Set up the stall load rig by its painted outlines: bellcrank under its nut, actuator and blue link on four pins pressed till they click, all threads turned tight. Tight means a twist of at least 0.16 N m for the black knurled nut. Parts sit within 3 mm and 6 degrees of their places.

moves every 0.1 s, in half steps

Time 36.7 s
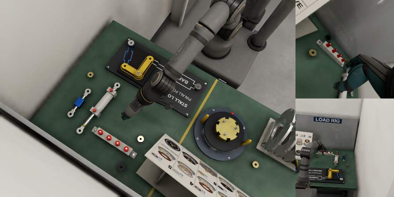C570 R494741320480596519426498432028t513511605i513567605m505537562e568668387

R487500432509452509500
R488500435508452510500
R488500435507452510500
R488500435506452511500
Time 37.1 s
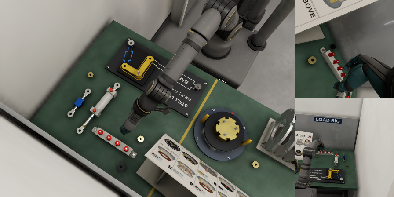C570 R492741309470594517448499414028t513511605i513567605m505537562e562672384

R486500434506452511500
R486502434505452513500
R488502435505454513500
R488506435503454512500
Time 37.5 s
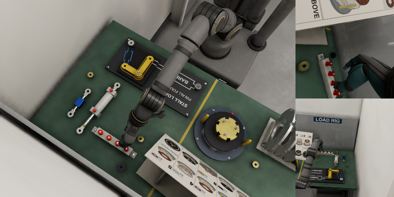C570 R489741297459591511475500403028t513511605i513567605m505537562e555678381

R488508435501452512500
R486516434501452507500
R485522436500452504500
R485536441499456502500
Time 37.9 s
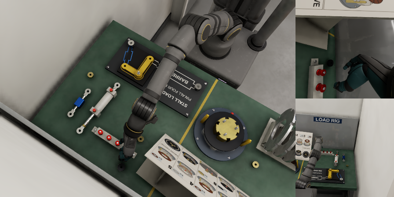C570 R487743285453588499503501400028t513511605i513567605m505537562e546688377

R486550448497460501500
R491556463498470499500
R495554478498482499500
R498538490500492500500
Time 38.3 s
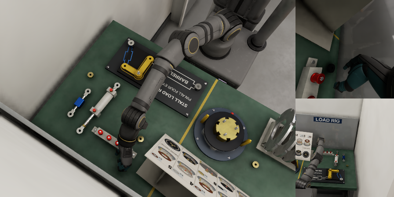C570 R485752277455589490522500402028t513511605i513567605m505537562e540702373

hold
hold
hold
hold
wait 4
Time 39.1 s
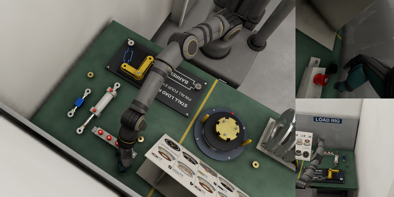C570 R485755277455588489523500403028t513511605i513567605m505537562e540704372

R509514489
R516530479
R517544477499498502500
R508546486
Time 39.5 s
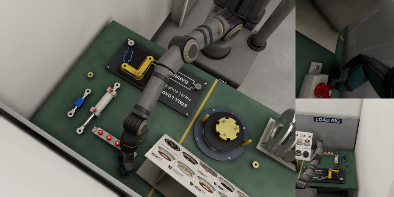C570 R487759274455588489523500403028t513511605i513567605m505537562e541706370

R503534497
hold
R499504502
hold
hold
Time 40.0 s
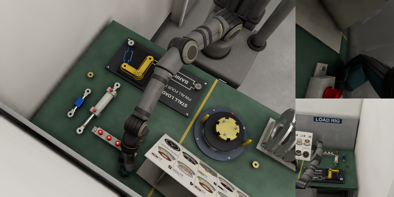C570 R488763274454588489524500403028t513511605i513567605m505537562e540708370

Rt500504500i500497500
Rt500506500i500495500
hold
Rt500505500i500495500
Rt500505500i500495500
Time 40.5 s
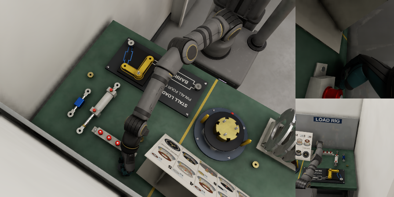C570 R488763274454588489524500403019t513518605i513561605m505537562e540708370

Rt500505500
Rt500505500i500496500
Rt500502499i500499500
Rt501507498i501493499m500500499
Rt501513497i502487497m500500497
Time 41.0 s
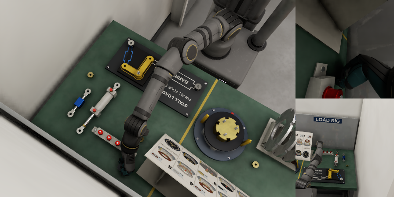C570 R488763274454588489524500403015t513521604i513559605m505537562e540708370

Rt501516495i502484495
Rm500500497
Rt501516495i502484495m500500497
hold
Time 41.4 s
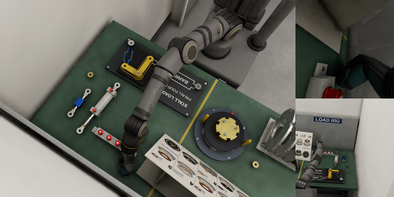C570 R488763274454588489524500403013t513521604i513558605m505537558e540708370

Rm500500497
hold
hold
R499474502m500500498
R502448505500502500500
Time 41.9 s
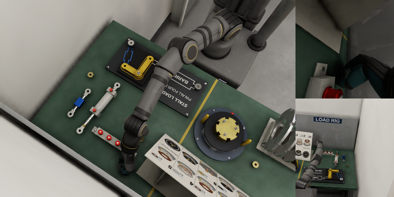C570 R488763274454588489524500403013t513521604i513558605m505537555e540708370

R503412517500506500500
R507394534500510500500t502516496m500501498
R509392563500520500500
R512410591501530498500
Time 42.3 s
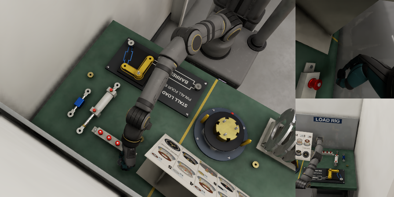C570 R489746278453588491519500402014t513521604i513558605m505538553e543695375

R513442616501538498500
R514468629501544498500
R512488637501544498500
R512496639501544498500
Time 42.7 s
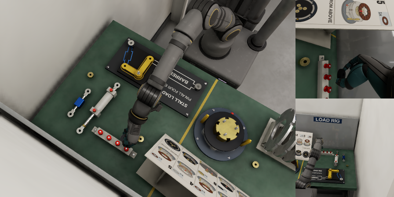C570 R491739300453588502495500400014t513521604i513558605m505538552e553675388

R511500641501540498500
R512500639501536498500
R513500640501532498500
R513500640501528498500
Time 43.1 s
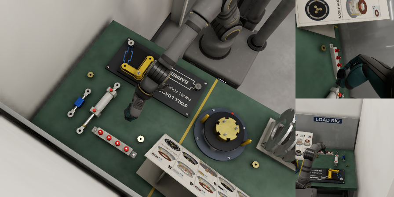C570 R493739324455588512473499404014t513521604i513558605m505538552e567665398

R513500640501522498500
R512500639503518499500
R513504640503514499500
R512508637503512499500
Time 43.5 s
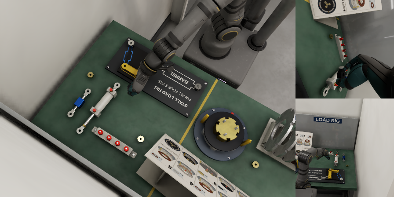C570 R496739348457589518461500408014t513521604i513558605m505538552e580661406

R513518627500512500500
R510528610500510500500
R508538580
R504540550
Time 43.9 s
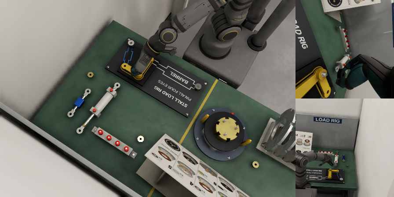C570 R498743368458589520456499410014t513521604i513558605m505538552e589660409

R501530522
hold
hold
hold
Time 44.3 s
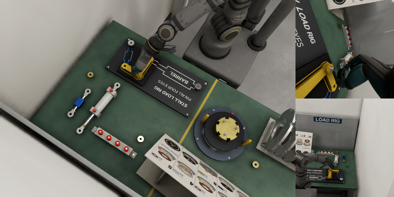C570 R498746371458589521456500410014t513521604i513558605m505538552e587660410

R498500499500502500500
hold
hold
hold
hold
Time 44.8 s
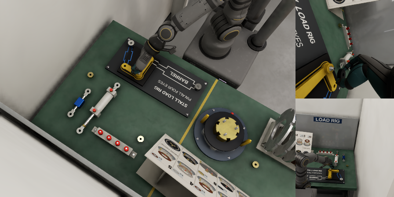C570 R498746371458589521455500411014t513521604i513558605m505538552e587660410

R511500494
R521502488
R524506485499498502500
R519508487
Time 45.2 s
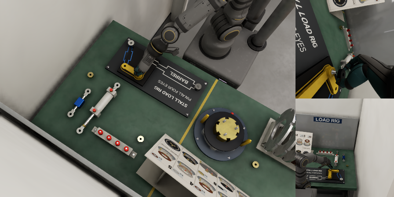C570 R501747369458588520455499410014t513521604i513558605m505538552e589660410

R510508493
R505504498
hold
hold
hold
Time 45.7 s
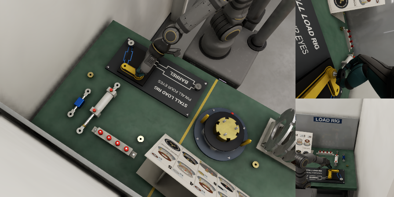C570 R503748369458588520456499410014t513521604i513558605m505538552e589660411

R498502499
R498502499501502503500
R497506497
R499508497
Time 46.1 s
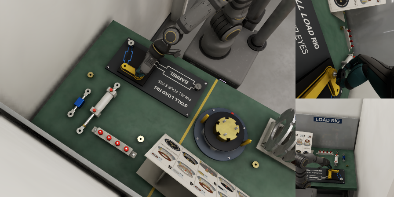C570 R502748369457588521455499411014t513521604i513558605m505538552e589660411

R498512499
R500514500
R498514499
R498514499e492500494
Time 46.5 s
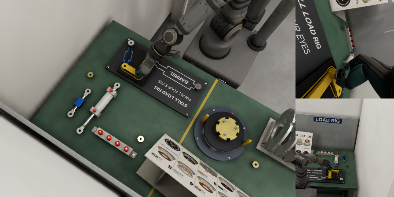C570 R502750369457588521455499411014t513521604i513558605m505538552e587660411

hold
R498498499
hold
hold
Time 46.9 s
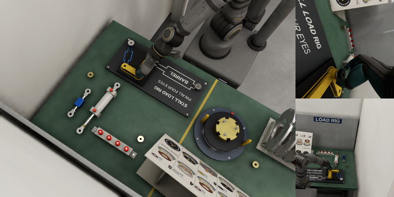C570 R502750369456587521455499411014t513521604i513557605m505538552e587660411

R498500499
hold
hold
Rt502512497i501489497
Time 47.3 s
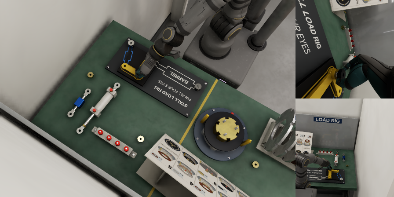C570 R502750369456588521455499411014t513521604i513558605m505538552e587660411

R498498499t500503499i500497499
Rt500499500i500501500
R498500499499500497500t500499500i500501500
R496498498496500494500t500498500i500502500
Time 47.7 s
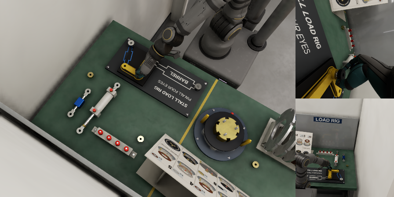C570 R502750369457588521455499411017t513519604i513559605m505538552e587660411

R496498498493500486500t500498500i500502500
R496498500489500475500t500495500i500504500m500499502
R496500505486500463500t500495500m500499506
R495500506482500457500m500498506
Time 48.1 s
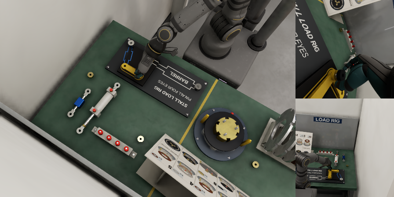C570 R502750368470595514455499411023t513514604i513563605m505537556e585660410

R495500506480500456500t500499500i500502500m500499506
R494498504480500456500m500500504
R493498501481500459500t500501500m500501503
R495500502485500469500
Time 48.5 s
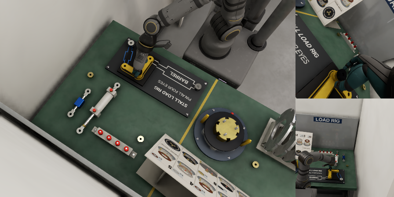C570 R502750369496600503455500411024t513514604i513565605m505537561e578661408

R496500500490500482500m500500501
hold
hold
hold
Rt500503500i500498500
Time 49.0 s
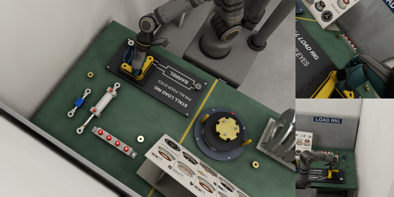C570 R502750369501600500455500411024t513514604i513565605m505536562e575661407

Rt500505500i500496500
Rt500505500
R498500499502500501500t500505500i500496500
Rt500504500i500497500
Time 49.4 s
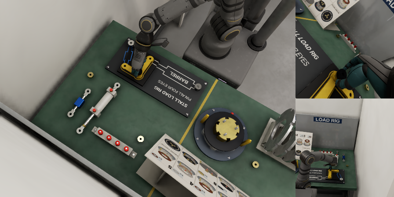C570 R502750369500600500455500411016t513519605i513560605m505536562e575661407

Rt500504500i500497500
Rt500499500i500499501
Rt500506498i500496499
Rt501512497i501490498m500500498
R500500500t501517496i502485496m500500497
Rt501516496i502486496
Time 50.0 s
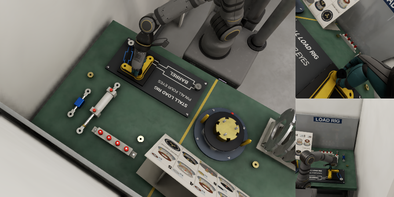C570 R502750369500600500455500411013t513521604i513558605m505536560e575661407

R501498498500506500500t501517496i502485496m500500497
R501498498500530500500
R501500498500556500500m500500497
R500500500500572500500
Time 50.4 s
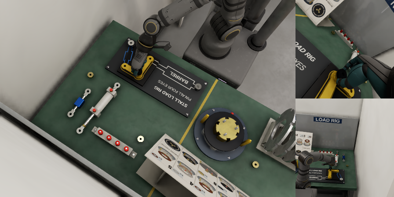C570 R502750369500600501438501422013t512522604i514558605m505537557e578661408

R500500500500576500500
R498500499500570500500t503516495m500500498
R498500499499562502500
R499500497499556502500
